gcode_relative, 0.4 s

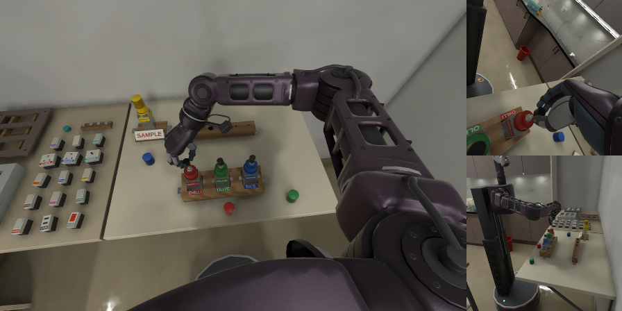R 421 8 193, 0 0 -100, -34 94 0, 12, tips 13 26 105, 20 51 105, 6 51 105, -8 35 51, -18 34 46. Base. Head -19 58. Camera 118 -23 657, 51 -17 -84, -32 -95 0

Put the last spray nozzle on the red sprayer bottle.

G91 G1 X-0.5 Y-0.4 Z-4.9 A-0.1 B0.2 C0.2 S0.0
M100 (thumb) 0.9 0.5 0.1
